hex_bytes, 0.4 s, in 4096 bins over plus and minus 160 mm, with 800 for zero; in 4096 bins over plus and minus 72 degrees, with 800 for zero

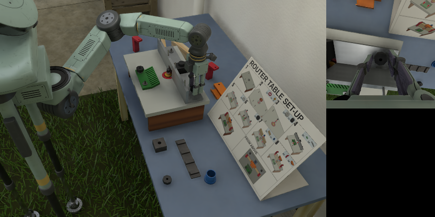R 135 865 987, 0 100 0, 45 0 -89, 41. Base. Camera 1030, 0 71 70, 100 -1 0

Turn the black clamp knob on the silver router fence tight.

8008008008008007FBD12800800800
